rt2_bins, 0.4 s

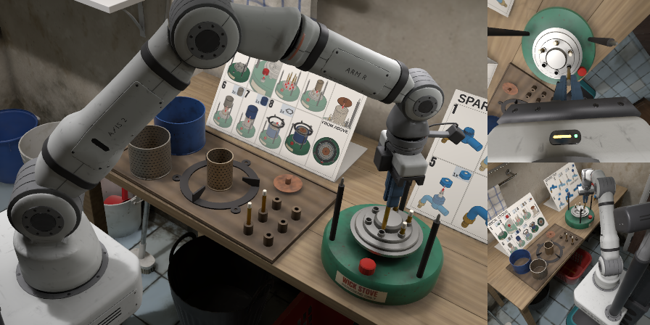R 520 -413 208, 1 0 -100, -67 -75 0, 8. Base. Camera -295 -703 884, 63 50 -60, 64 -76 4

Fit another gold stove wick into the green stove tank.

0 128 128 117 128 128 128 255 128 128 128
